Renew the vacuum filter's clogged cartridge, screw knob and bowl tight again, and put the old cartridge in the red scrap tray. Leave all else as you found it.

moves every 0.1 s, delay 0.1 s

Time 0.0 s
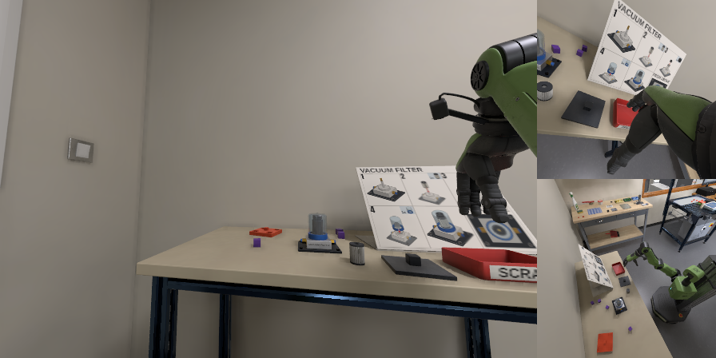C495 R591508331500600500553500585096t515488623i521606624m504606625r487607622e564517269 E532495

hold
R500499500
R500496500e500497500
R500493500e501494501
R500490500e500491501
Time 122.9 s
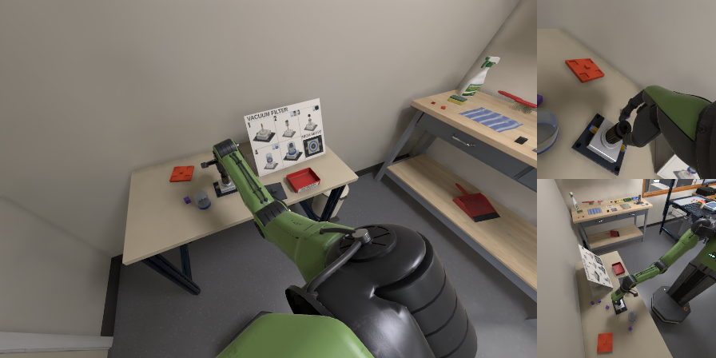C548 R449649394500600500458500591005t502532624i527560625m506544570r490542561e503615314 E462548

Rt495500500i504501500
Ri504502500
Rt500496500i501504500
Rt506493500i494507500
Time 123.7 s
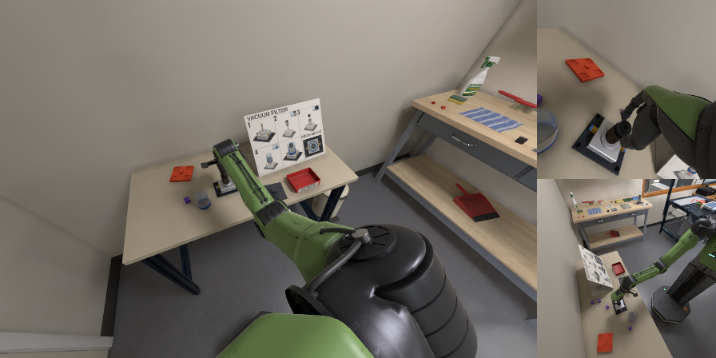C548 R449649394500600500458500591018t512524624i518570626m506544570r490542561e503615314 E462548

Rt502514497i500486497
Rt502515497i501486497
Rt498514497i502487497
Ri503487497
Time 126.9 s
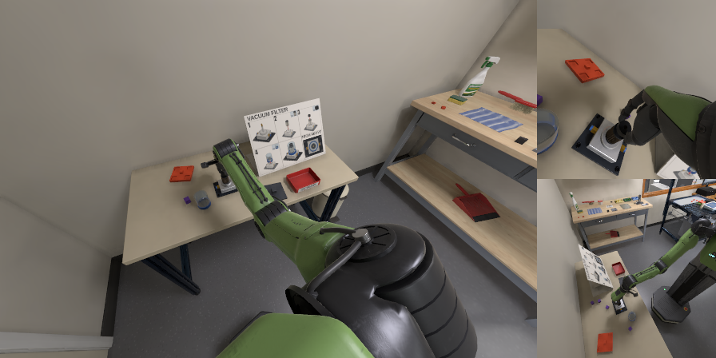C548 R449649394500600500458500591004t501534624i528560626m506544570r490542561e503615314 E462548

Rt496498500i504502500
Rt501495500i500505500
Rt508492500i493507500
Rt514492500i487508500
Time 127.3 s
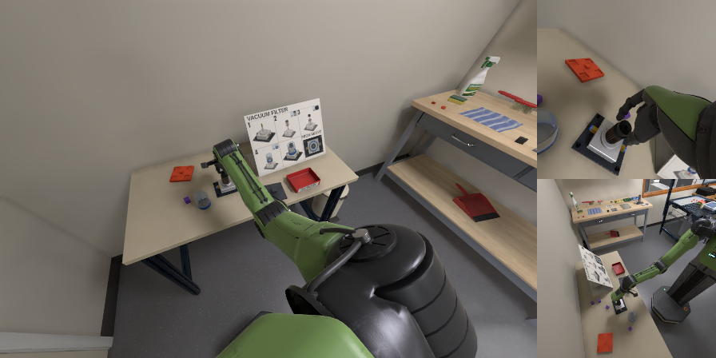C548 R449649394500600500458500591008t499531625i531564625m506544570r490542561e503615314 E462548

Rt513494500i486505500
Rt509501499i491499499
Rt504509498i497491498
Rt503515497i501485497
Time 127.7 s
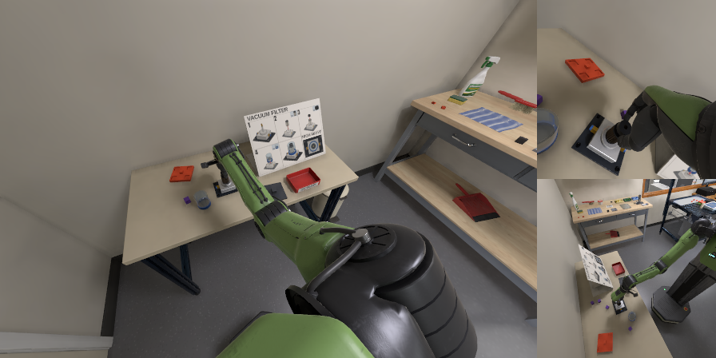C548 R449649394500600500458500591015t514526624i516568625m506544570r490542561e503615314 E462548

Rt499514497i502485497
hold
Rt498514497i503487496
Rt498515497i504487496
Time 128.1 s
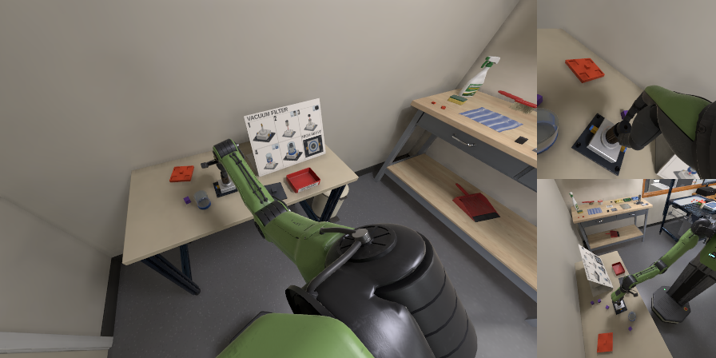C548 R449649394500600500458500591011t513528624i516564625m506544570r490542561e503615314 E462548

Rt497516497i504486496
Rt498516497i504486496
Rt499517497i503485496
Rt500517497i501485496
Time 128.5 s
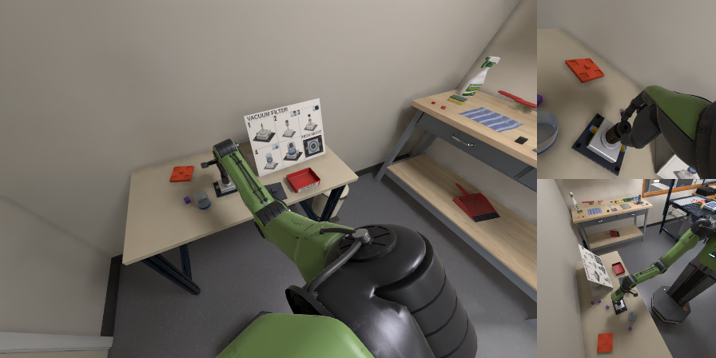C548 R449649394500600500458500591008t506530624i524563625m506544570r490542561e503615314 E462548

Rt502517498i499485496
Rt496503500i502497500
Rt496500500i504500500
Rt495498499i504502499
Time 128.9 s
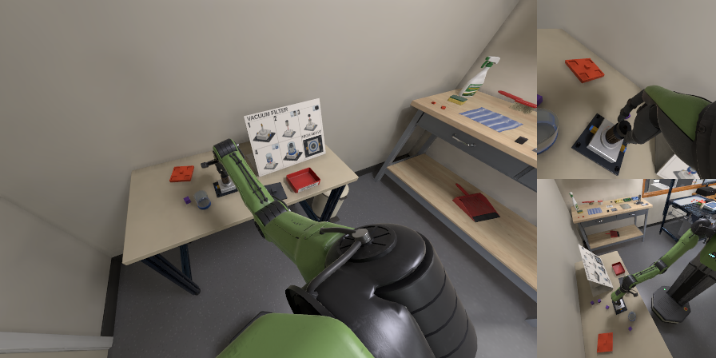C548 R449649394500600500458500591003t500534625i529560626m506544570r490542561e503615314 E462548

Rt499497500i502504500
Rt505493500i495507500
Rt512492500i488508500
Rt515493500i486506500
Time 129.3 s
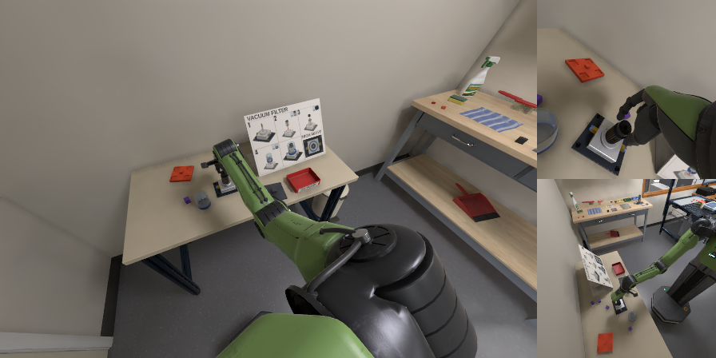C548 R449649394500600500458500591011t501529624i528565625m506544570r490542561e503615314 E462548

Rt511498500i489501500
Rt506505499i495494499
Rt503513497i500487497
Rt502515497i502485497
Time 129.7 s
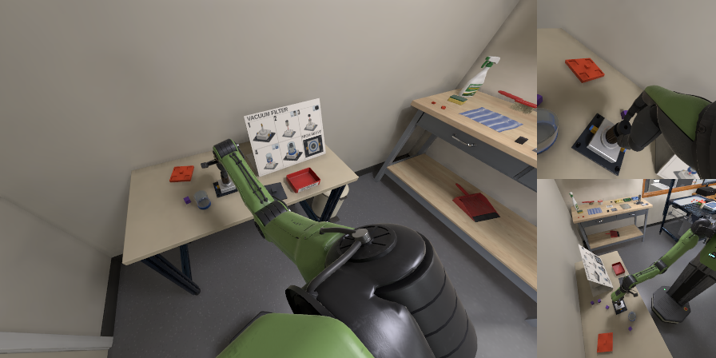C548 R449649394500600500458500591013t514527624i515566625m506544570r490542561e503615314 E462548

Rt499514497i502486497
Rt498514497
Rt497514497i503487496
Rt497515497i504486496
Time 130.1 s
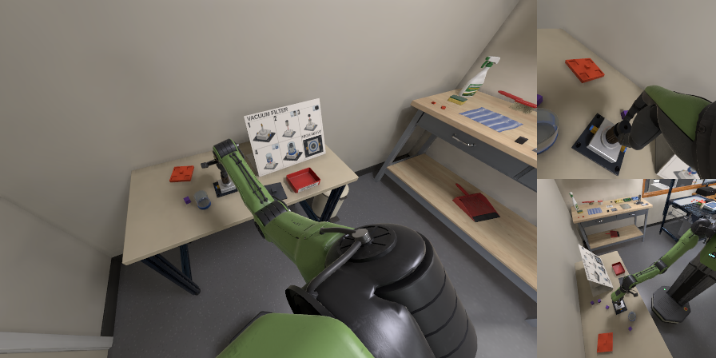C548 R449649394500600500458500591011t512528624i517565625m506544570r490542561e503615314 E462548

Rt498516497i505486496
Rt498517497i504485496
Rt499517497i502485496
Rt501517497i500484495
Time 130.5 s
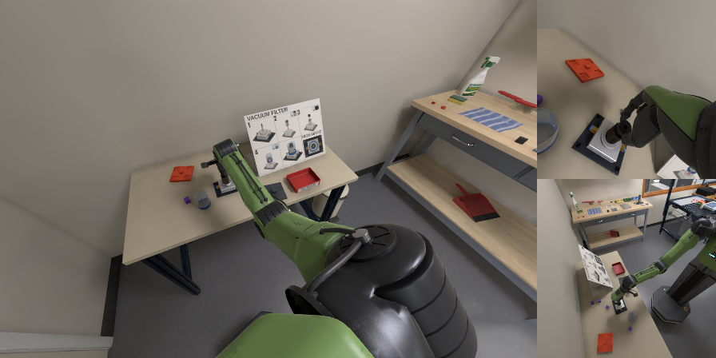C548 R449649394500600500458500591007t504531624i525562626m506544570r490542561e503615314 E462548

Rt503517497
Rt496502500i503499500
Rt495499500i504502500
Rt496497500i503503500
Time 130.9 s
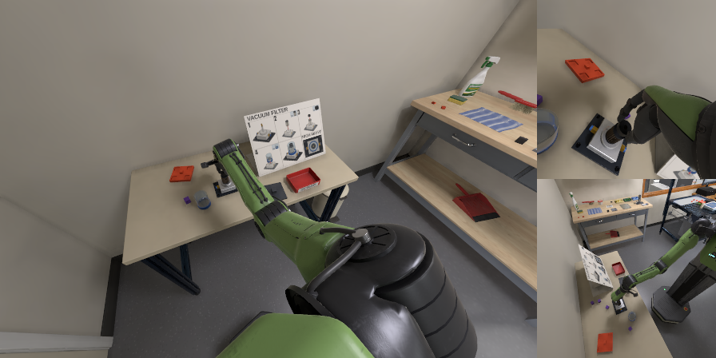C548 R449649394500600500458500591004t498534624i530560625m506544570r490542561e503615314 E462548

Rt502494500i498505500
Rt509492500i491507500
Rt515492500i487507500
Rt514496500i488504500
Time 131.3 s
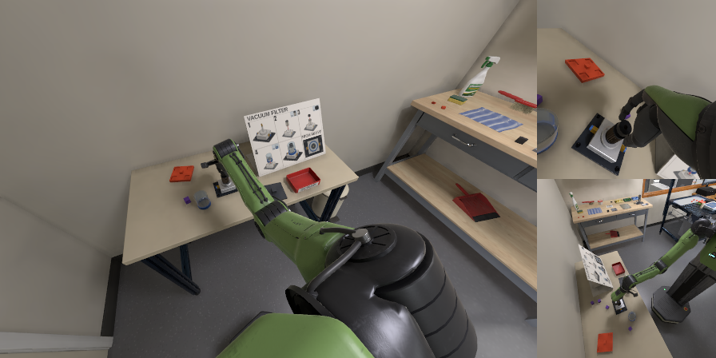C548 R449649394500600500458500591015t506526625i522568625m506544570r490542561e503615314 E462548

Rt508502499i493498499
Rt504510498i498490498
Rt502515497i501485497
Rt499514497i502486497
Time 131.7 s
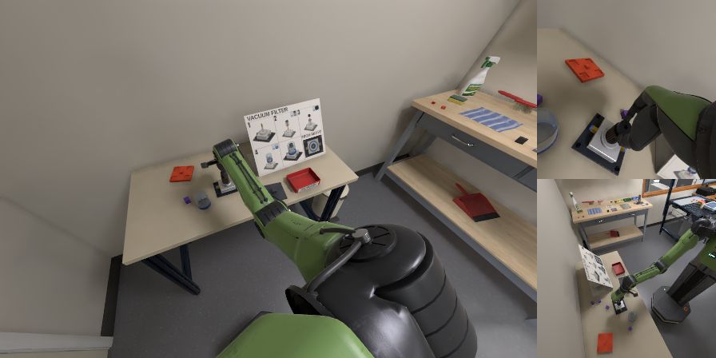C548 R449649394500600500458500591012t514528624i516565625m506544570r490542561e503615314 E462548

Rt498514497
Ri503487496
Rt498515497i504486496
Rt497516497i504486496
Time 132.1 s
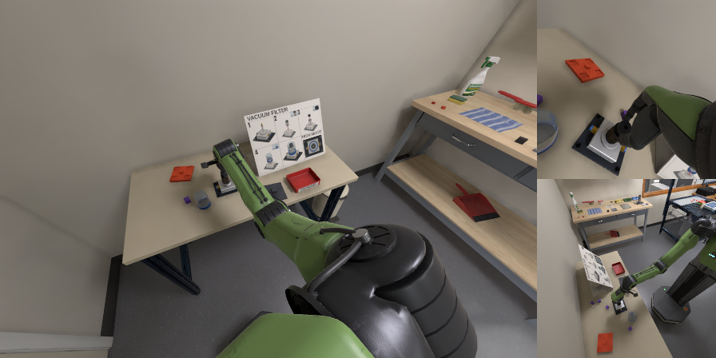C548 R449649394500600500458500591011t511529624i519564625m506544570r490542561e503615314 E462548

Rt497517497i503485496
Rt499517497i502485496
Rt500517497i501484496
Rt502517497
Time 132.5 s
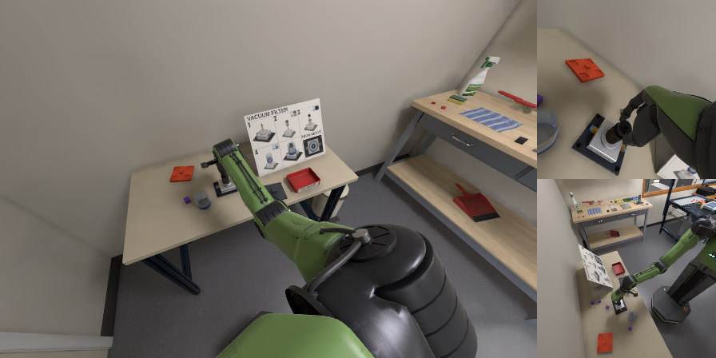C548 R449649394500600500458500591005t503533624i526561626m506544570r490542561e503615314 E462548

Rt497503500i503498500
Rt496499500i504501500
Rt495498500i504502500
Rt500496500i501504500
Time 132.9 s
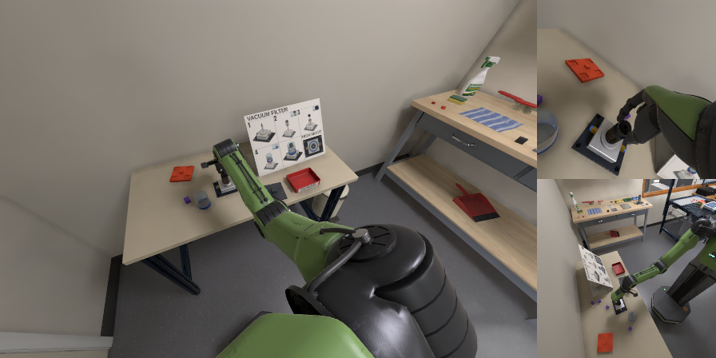C548 R449649394500600500458500591005t497533624i531561626m506544570r490542561e503615314 E462548

Rt506493500i494507500
Rt513492500i487508500
Rt515493499i486506499
Rt511499499i491500499
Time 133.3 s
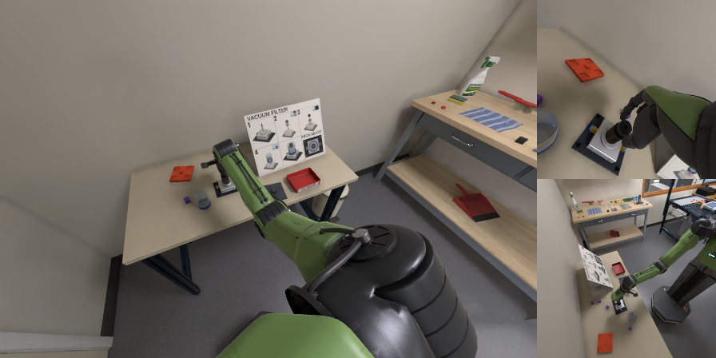C548 R449649394500600500458500591017t509525624i519569626m506544570r490542561e503615314 E462548

Rt505507498i496492498
Rt502514498i500486498
Rt501515497i501486497
Rt498514497i502487497
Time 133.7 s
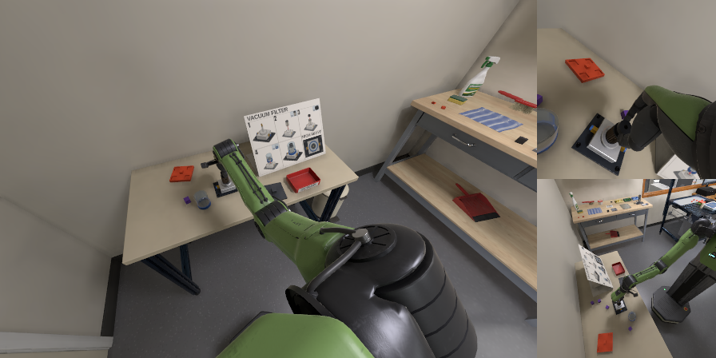C548 R449649394500600500458500591012t514528624i515565625m506544570r490542561e503615314 E462548

Ri503487496
Rt498514497i504486496
Rt497515497i504486496
Rt497516497i504486496
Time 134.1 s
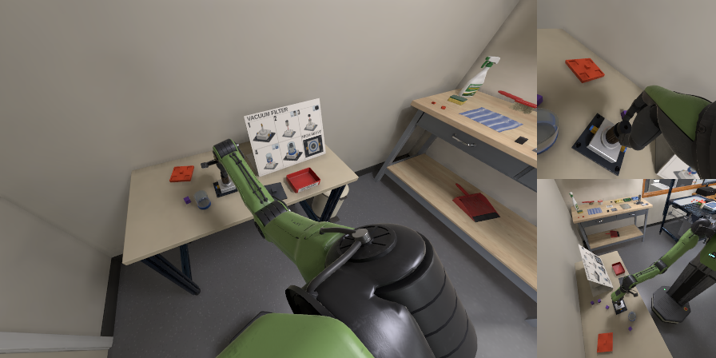C548 R449649394500600500458500591011t510529624i519564625m506544570r490542561e503615314 E462548

Rt498517497i503485496
Rt499518497i502484496
hold
Rt503517498i498485496
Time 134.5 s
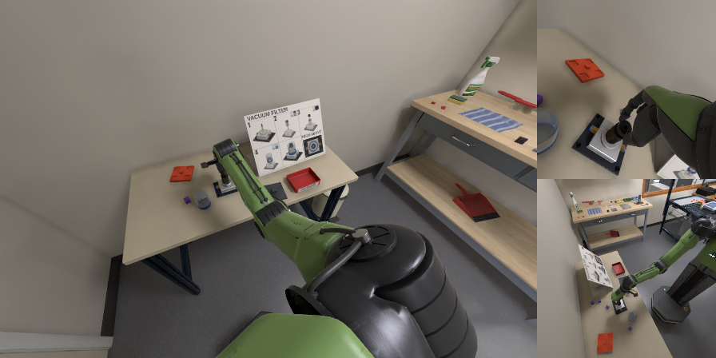C548 R449649394500600500458500591004t502533624i527560626m506544570r490542561e503615314 E462548

Rt503509499i499492497
Rt498502500i502498499
Rt495498500i504502500
Rt498496500i502504500
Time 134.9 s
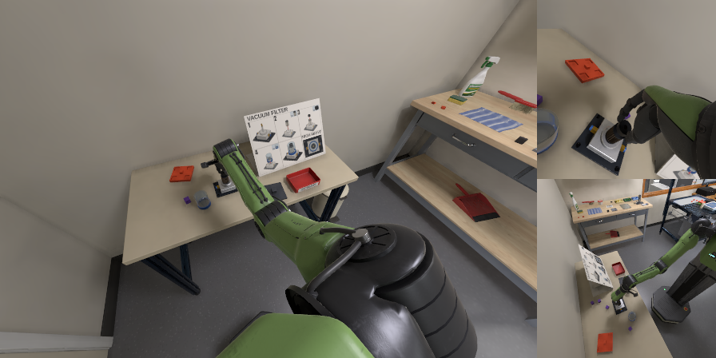C548 R449649394500600500458500591003t498534624i530560625m506544570r490542561e503615314 E462548

Rt504493500i496507500
Rt512492500i489508500
Rt515493500i486507500
Rt498501500i501499500
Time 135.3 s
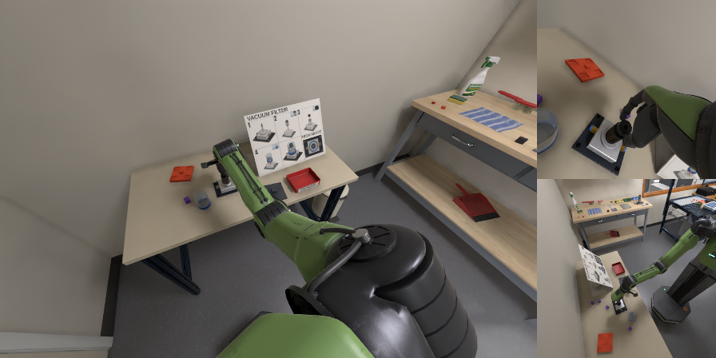C548 R449649394500600500458500591016t509526625i521569625m506544570r490542561e503615314 E462548

Rt502499500i499500500m500500503r500499502
Rt506498499i495501500m500500505r500499504
Rm500500504r500499504
Rt505508500i496499500r500499503
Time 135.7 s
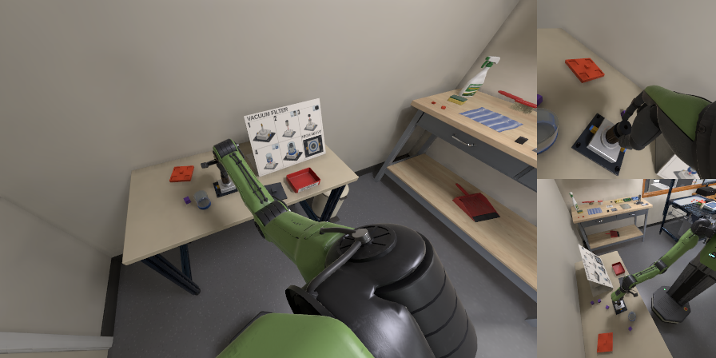C548 R449649394500600500458500591018t514524624i516570626m506544574r490541564e503615314 E462548

Rt501505500i499496500
Rt500502500i499495500
Rt500499500i499495500
Rt500503499i500498499
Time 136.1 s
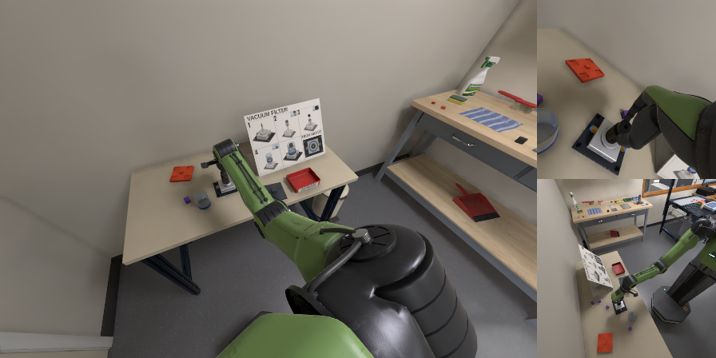C548 R449649394500600500458500591014t515526625i515566626m506544574r490540566e503615314 E462548

Rt501509498i501495498m500500499r500500499
Rt501514497i501491498m500500497r500500497
Rt501514496i501490497
Rm500500497r500500497
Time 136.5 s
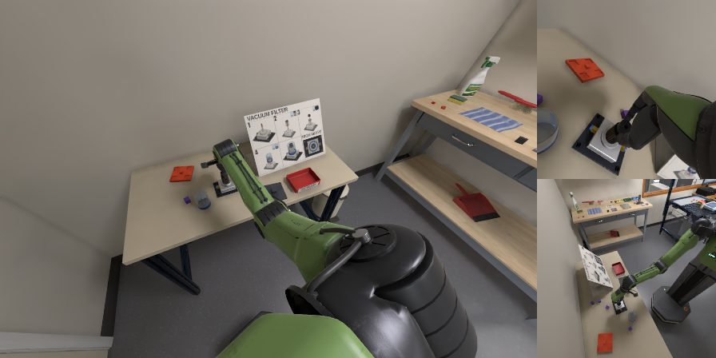C548 R449649394500600500458500591012t514528624i515565625m506544572r490540563e503615314 E462548

Ri502490497m500500497r500500497
Rt502512497m500500497
Rm500500497r500500497
hold
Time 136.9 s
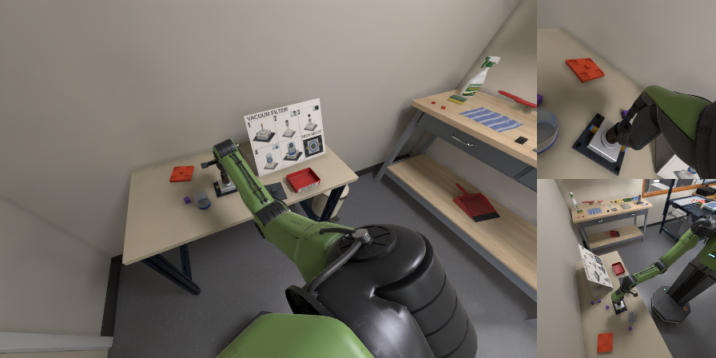C548 R449649394500600500458500591012t515528624i516565625m506544568r490540560e503615314 E462548

Rm500500497r500501497
hold
Rm500500497r500501498
hold
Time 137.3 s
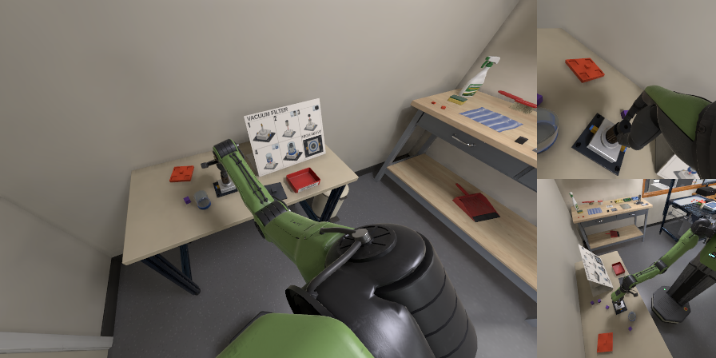C548 R449649394500600500458500591012t515528624i516565625m507544565r490542557e503615314 E462548

hold
Rm500501498r500501499
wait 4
Rt501506498i501494498m500500501r500500501
Rt500496500i500504500m500500502r500499502
Rt500495500i500505500m500500503r500499503
hold
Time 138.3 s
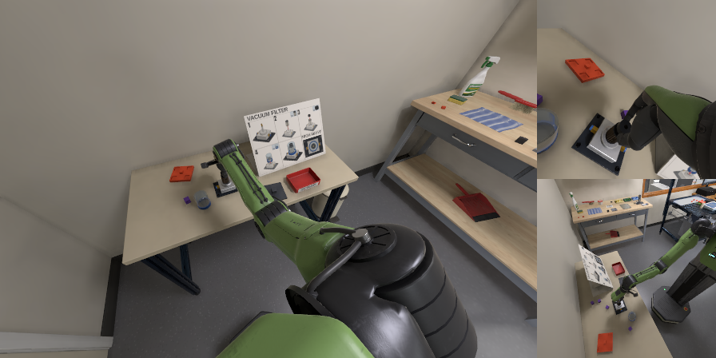C548 R449649394500600500458500591015t515526624i516567625m507545564r490542557e503615314 E462548

Rt501498500i499502500m500500502r500500502
Rt502500500m500499502
Rt502502500i499499500r500500501
Rt501506499i500494499m500500502r500500501
Rt500512498i501488498
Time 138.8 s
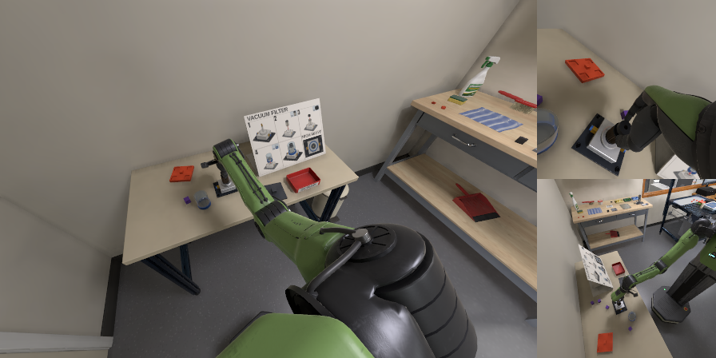C548 R449649394500600500458500591016t516525624i515568625m507544567r490542560e503615314 E462548

Rt500516497i502485497r500500501
Rt497514497i502486497
Rt497514497i503487497m500500501
Rt497514496i504486496r500500501
Rt497515497i505486496
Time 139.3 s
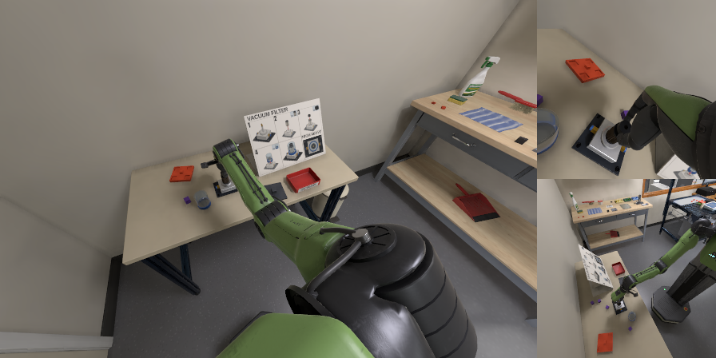C548 R449649394500600500458500591012t514528624i516565625m507544568r490542561e503615314 E462548

Rt496516497i504486496
Rt497517497i504485496
Rt498518497i502485496
Rt500519497i501484496
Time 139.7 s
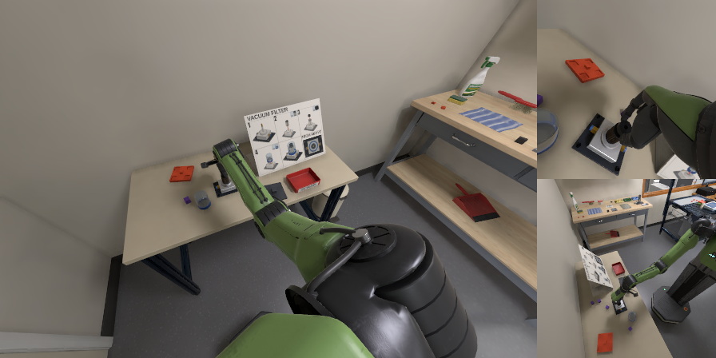C548 R449649394500600500458500591009t507530625i525562625m507544569r490542562e503615314 E462548

hold
Rt496503500i503499500
Rt495500500i504502500
Rt495499500i503503500
